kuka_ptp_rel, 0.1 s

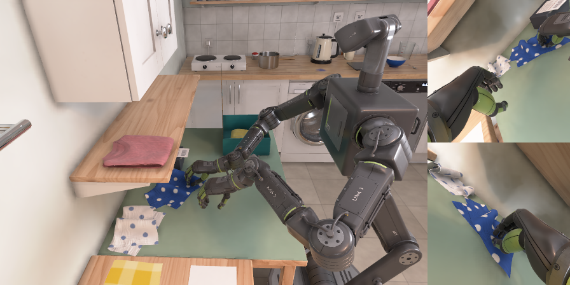R joints 49 27 -81 83 -21 -54 91, 624 -93 840, 56 -1 -83, 83 7 55, 4, tips 15 37 124, 21 56 125, 4 57 126, -13 58 121, -28 59 109. L joints 58 49 -70 118 29 -66 55, 513 150 948, 20 0 -98, -95 26 -19, 32, tips 15 -23 124, 21 -70 125, 4 -70 125, -12 -70 121, -28 -73 109. Torso joints 459. Base. Camera 463 883 1625, 5 -86 -51, -100 -4 -3

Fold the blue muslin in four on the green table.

R: PTP_REL {A1 -0.63, A2 0.68, A3 0.06, A4 1.67, A5 -0.36, A6 -0.95, A7 -0.12}
R: GRIP(12.9)
L: GRIP(32.0)
